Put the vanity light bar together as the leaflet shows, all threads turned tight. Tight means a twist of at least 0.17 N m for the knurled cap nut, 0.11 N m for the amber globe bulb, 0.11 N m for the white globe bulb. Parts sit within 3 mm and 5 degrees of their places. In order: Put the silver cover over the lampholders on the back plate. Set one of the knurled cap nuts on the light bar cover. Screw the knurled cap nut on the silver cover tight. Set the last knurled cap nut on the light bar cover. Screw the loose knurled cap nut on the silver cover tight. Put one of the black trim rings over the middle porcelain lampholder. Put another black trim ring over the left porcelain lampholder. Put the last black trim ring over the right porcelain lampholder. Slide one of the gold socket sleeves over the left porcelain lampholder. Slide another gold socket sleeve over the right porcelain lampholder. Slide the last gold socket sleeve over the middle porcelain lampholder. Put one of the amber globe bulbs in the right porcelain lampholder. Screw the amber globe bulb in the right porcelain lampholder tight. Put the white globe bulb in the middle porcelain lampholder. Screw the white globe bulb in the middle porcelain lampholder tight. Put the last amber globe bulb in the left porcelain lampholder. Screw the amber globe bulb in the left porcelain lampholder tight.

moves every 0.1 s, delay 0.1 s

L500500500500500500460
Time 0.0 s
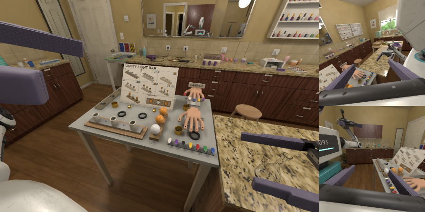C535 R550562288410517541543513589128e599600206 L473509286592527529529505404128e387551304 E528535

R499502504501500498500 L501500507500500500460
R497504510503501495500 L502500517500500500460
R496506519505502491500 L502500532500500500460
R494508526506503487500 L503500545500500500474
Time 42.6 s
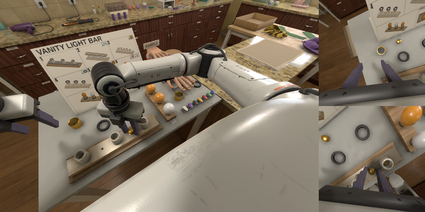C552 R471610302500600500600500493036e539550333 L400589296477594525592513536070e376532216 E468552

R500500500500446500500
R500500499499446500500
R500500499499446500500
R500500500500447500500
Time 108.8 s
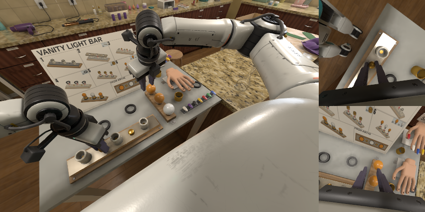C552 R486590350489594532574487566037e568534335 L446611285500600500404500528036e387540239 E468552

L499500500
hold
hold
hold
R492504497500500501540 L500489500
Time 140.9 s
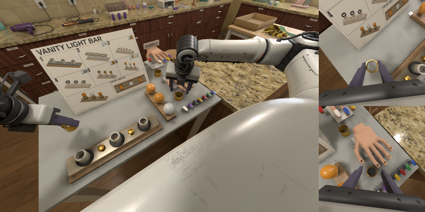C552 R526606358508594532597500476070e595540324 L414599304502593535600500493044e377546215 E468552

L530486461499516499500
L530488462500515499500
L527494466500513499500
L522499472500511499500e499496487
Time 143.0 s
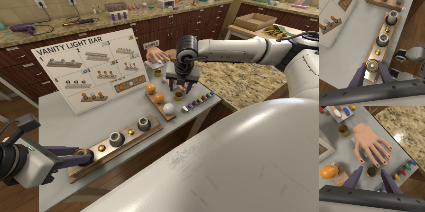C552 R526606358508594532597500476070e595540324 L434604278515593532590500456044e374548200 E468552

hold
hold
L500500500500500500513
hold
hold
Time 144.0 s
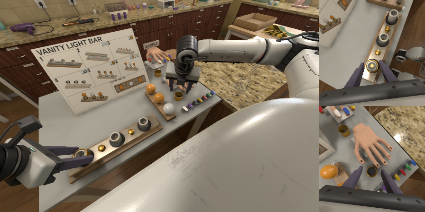C552 R526606358508594532597500475070e595540324 L434605278515593533590500456057e374548200 E468552

R499516492501503500500 L494475503498493501500
R499515493501503500500 L487477506497487502500
R500512499 L480482510497483503500
R501508505500501500500 L476487513497482503500
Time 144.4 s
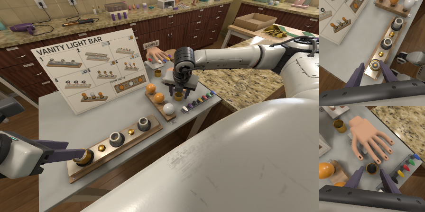C552 R526613355510594533596500471063e594542324 L430594280509594532595501469057e374544203 E468552

R502505508 L474491515497482503500
R502504507500500500476 L472494515498482503500e501492511
R502503504 L472496515499482504500e500492509
L472497515500482504500
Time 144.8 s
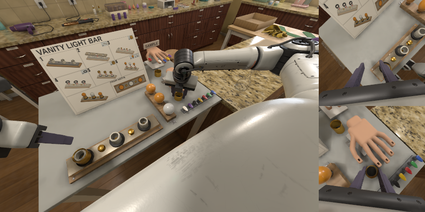C552 R527615358510594533595500470044e594543324 L420591286498596529600504493057e375541209 E468552

L472498515500482504500
L472498514500483504500
L475499513501484504500
L479499512502486503500
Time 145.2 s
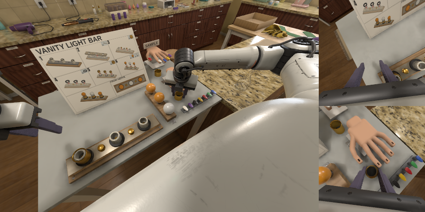C552 R527614358510594533595500470044e594543324 L406589293484595526597510523057e376538214 E468552

L485499509502490503500
L490499505501494502500
L495500502
hold
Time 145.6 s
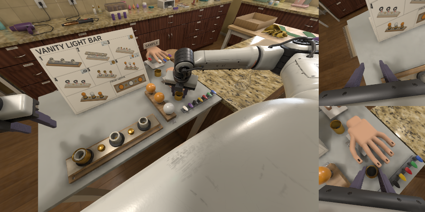C552 R527614358510594533595500470044e594543324 L400588297477594525592513536057e376538217 E468552

hold
hold
R499498496
R498495492
R497491491500499500500
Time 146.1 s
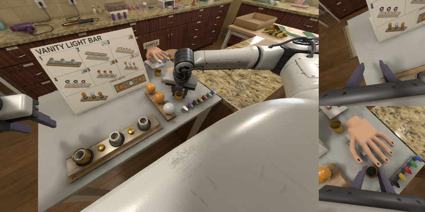C552 R527614357510594533595500470044e594543324 L400589297477594525592513536057e376538217 E468552

R497488493499497500500
R497482496499494500500
R498474498498491500500
R498465498498487500500
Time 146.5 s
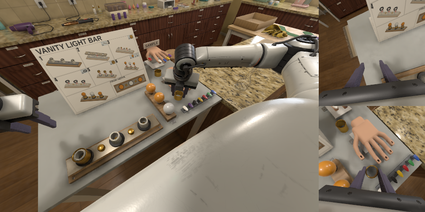C552 R525608354508594533597500475044e594541324 L400589297477594525592513536057e376538217 E468552

R495460496498485500500e504484498
R486464486498483499500
R476471477498482500500
R470480470499482500500
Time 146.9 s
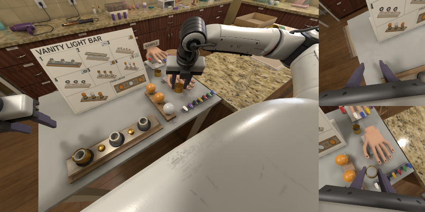C552 R522593351501595531600500497044e595536324 L400589297477594525592513536057e376538217 E468552

R468488467499483500500
R466494466499483501500
R466498465499482501500
R466500465500482501500
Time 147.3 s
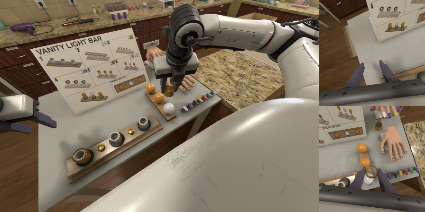C552 R508586337493595529597500524044e586534329 L400589297477594525592513536057e376538217 E468552

R466502465501482501500e469496511
R466504466501482501500
R467506467501483501500
R471510471501485502500
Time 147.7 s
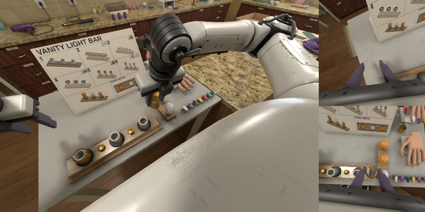C552 R493587322484595527587500550044e572533334 L400589297477594525592513536057e376538217 E468552

R477513476501487502500
R486513485501490501500
R493511493500494501500
R498507498500497501500
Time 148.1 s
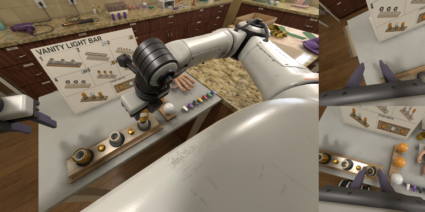C552 R483592312478594526575500566044e560536336 L400589297477594525592513536057e376538217 E468552

R500502500500499500500
R500500500
hold
hold
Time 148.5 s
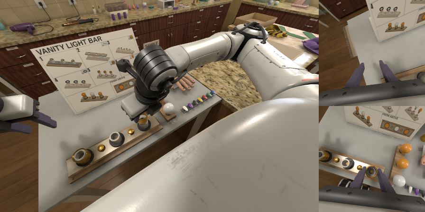C552 R482594311477594525573500568044e560537336 L400589297477594525592513536057e376538217 E468552

hold
R501505500
R502510499
R502512499
R500512499
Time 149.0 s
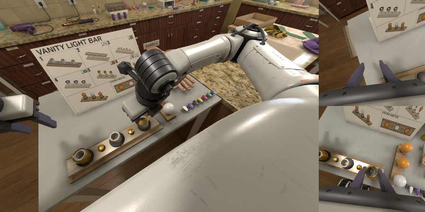C552 R483596311477594525573500568044e561539336 L400589297477594525592513536057e376538217 E468552

R500513500
R500513500
R500511500
R500509500
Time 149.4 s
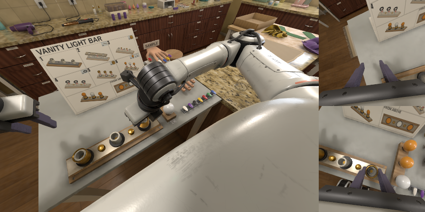C552 R483602311477594525573500568044e561542335 L400589297477594525592513536057e376538216 E468552

R500505500
hold
hold
R500500500501500500513
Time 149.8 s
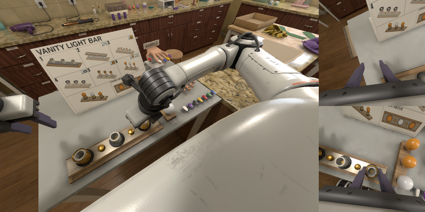C552 R483604311477594525573500568044e561543335 L400589297477594525592513536057e376538216 E468552

hold
hold
hold
hold
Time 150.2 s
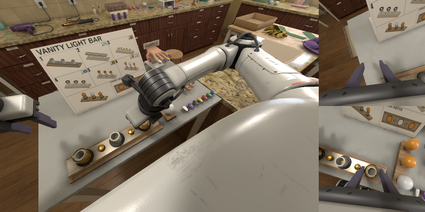C552 R483604311477594525573500568057e561543335 L400589297477594525592513536057e376538217 E468552

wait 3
R500490500
R500480502
R502473512501505500500e503483501
R505472526502510499500e505480500
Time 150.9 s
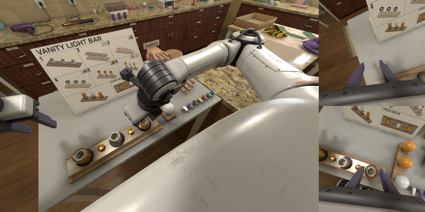C552 R483600311476594525573500568057e561541335 L400589297477594525592513536057e376538217 E468552

R506479539503513499500
R507489547503514499500
R507496551504514500500
R508499552505514500500
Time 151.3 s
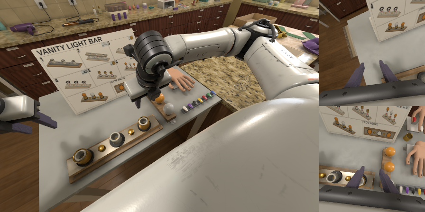C552 R485592327483593532584497554057e565536335 L400590297477594525592513536057e376539216 E468552

R508501551505514500500
R507501551505514500500
R507502551506513501500
R507502551506513501500
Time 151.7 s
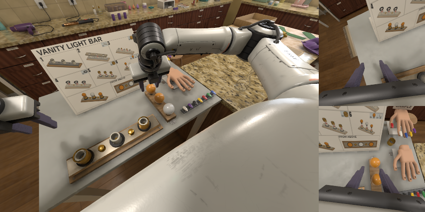C552 R489592350491591541594494534057e568537335 L400590297477594525592513536057e376539216 E468552

R507502551506513502500
R507501551507513502500e496498501
R507502551507513502500
R506503551507513503500
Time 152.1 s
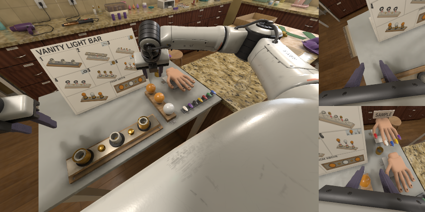C552 R493592375500586551599494511057e568536335 L400589297477594525592513536057e376538216 E468552

R506506550508513503500
R506510547508512503500
R505515538507510503500
R503520527506508503500
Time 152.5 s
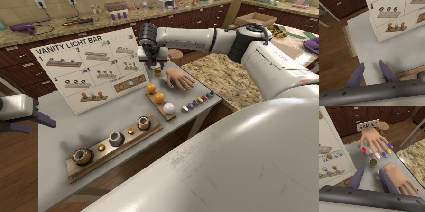C552 R495594394506581558600497493057e564538335 L400589297477594525592513536057e376538217 E468552

R501519514504504502500
R499515503502501501500
R499507499
R499503499
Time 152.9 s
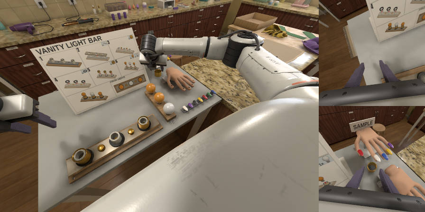C552 R497603402509578562599500485057e561543335 L400589297477594525592513536057e376538217 E468552

hold
hold
hold
R501508505
R502516510500501499500
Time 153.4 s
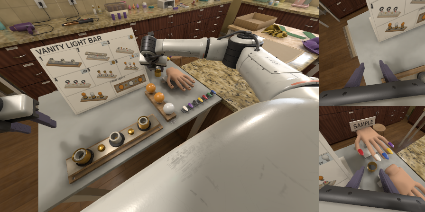C552 R496603402509578562599500486057e561543335 L400589297477594525592513536057e376538217 E468552

R503518512
R502514512500500500500
R502512511
R501510510
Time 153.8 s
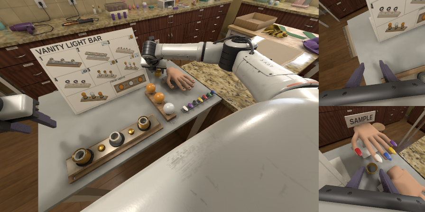C552 R498610406510578562599499485057e559546335 L400589297477594525592513536057e376538217 E468552

R501508509
R502507507
R501504504
hold
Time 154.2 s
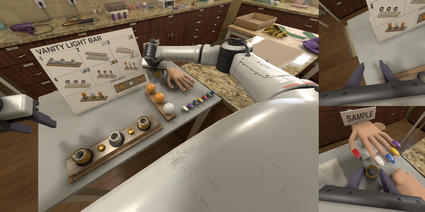C552 R498614410510578562599500485057e558548335 L400589297477594525592513536057e376538217 E468552

R499500500
R499500500500500500482
R500500500
hold
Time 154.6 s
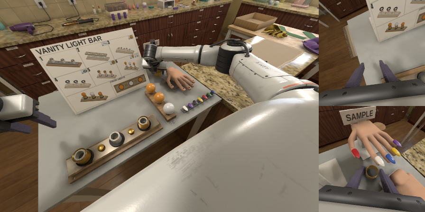C552 R498614411510578562599500485057e557548335 L400589297477594525592513536057e376538217 E468552

hold
hold
R500500500500500500494
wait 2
R499496496
R499492492
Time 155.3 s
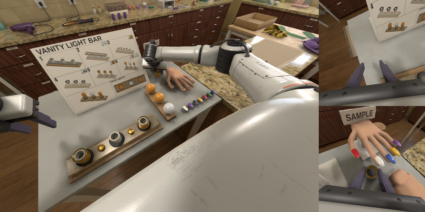C552 R498614411510578562599499485044e557548335 L400589297477594525592513536057e376538217 E468552

R499490491
R499490491
R499490490
R498489490
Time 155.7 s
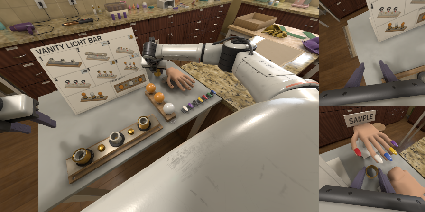C552 R498610406510578562599500485044e559546335 L400589297477594525592513536057e376538217 E468552

R498484488499497499500
R497478486497494499500e507487501
R496474486494491498500e510484500
R494473484493487497500e510482500 L500500500
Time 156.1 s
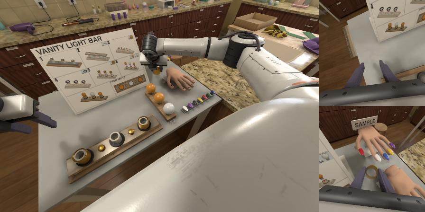C552 R496602401507579560600498491044e562543335 L400589297477594525592513536057e376538217 E468552

R491479476493485497500e511488499
R488485468492484497500e509491499
R487490464493484497500
R486492462493483498500
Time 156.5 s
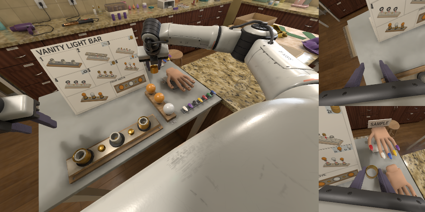C552 R492593389497586552599494515044e566537335 L400589297477594525592513536057e376538217 E468552

R486494462493483498500
R487495462494483499500
R486495462495483500500
R485495462495483500500
